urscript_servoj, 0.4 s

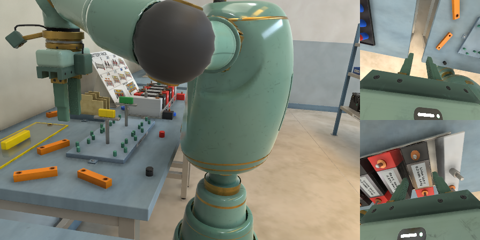R joints 109 84 -115 63 125 -95 7, 373 -683 113, 0 0 -100, -1 -100 0, 63. L joints 116 88 -95 129 144 -125 86, 329 385 234, 0 -1 -100, 1 -100 1, 34. Torso joints 343. Base. Camera 46 879 397, 12 -95 -30, -99 -15 5
servoj([1.8950, 1.4687, -2.0023, 1.0994, 2.1901, -1.6547, 0.1216]) # right
rq_move(110) # right
servoj([2.0208, 1.5380, -1.6497, 2.2484, 2.5185, -2.1884, 1.5028]) # left
rq_move(177) # left
set_torso([0.343])
set_base([0.000, 0.000, 0.0000])

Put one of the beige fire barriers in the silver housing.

servoj([1.9692, 1.4483, -1.9184, 1.2729, 2.2132, -1.8548, 0.4144]) # right
rq_move(136) # right
servoj([2.0211, 1.5374, -1.6495, 2.2474, 2.5189, -2.1886, 1.5026]) # left
